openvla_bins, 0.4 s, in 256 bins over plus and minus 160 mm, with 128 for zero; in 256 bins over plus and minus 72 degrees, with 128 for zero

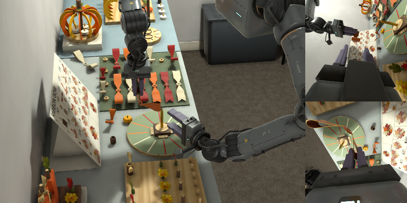R -53 -38 1765, 2 80 60, -100 4 -2, 13. L 68 61 1646, -63 -47 62, 1 79 61, 49. Base. Camera 1255, -2 -80 -60

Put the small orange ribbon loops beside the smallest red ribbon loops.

126 131 124 128 127 128 27 115 116 143 128 128 128 133 128 128 128
